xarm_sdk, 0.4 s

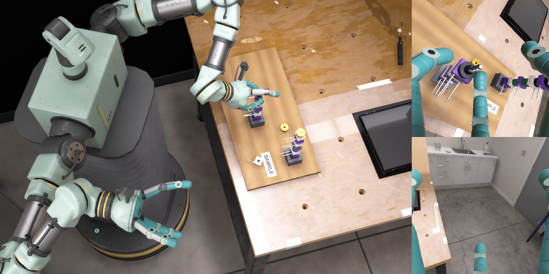R 420 -372 563, 100 3 -7, 0 -94 -35, 142, tips 0 -82 147, 71 41 147, -71 41 147. L 527 169 207, 66 37 -65, 70 -1 71, 60, tips 0 62 147, 39 -23 147, -7 -4 147. Camera 583 -677 1749, -12 40 -91, 97 23 -2
right.set_servo_cartesian([419.7, -372.3, 562.5, -101.7, -69.4, -77.3])
right.set_gripper_position(850)
right.move_thumb(0.0, -81.8, 146.7)
right.move_index(70.7, 40.8, 146.7)
right.move_middle(-70.7, 40.8, 146.7)
left.set_servo_cartesian([527.4, 168.8, 207.0, 132.6, -15.5, 105.6])
left.set_gripper_position(361)
left.move_thumb(0.0, 61.9, 146.7)
left.move_index(39.1, -22.7, 146.7)
left.move_middle(-6.5, -3.7, 146.9)

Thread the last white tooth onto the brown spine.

right.set_servo_cartesian([419.8, -372.5, 562.5, -101.7, -69.4, -77.4])
left.set_servo_cartesian([516.1, 122.6, 215.1, 134.3, -17.4, 95.1])
left.set_gripper_position(366)
left.move_thumb(0.0, 61.7, 146.1)
left.move_index(39.3, -22.7, 146.7)
left.move_middle(-6.7, -4.0, 147.1)
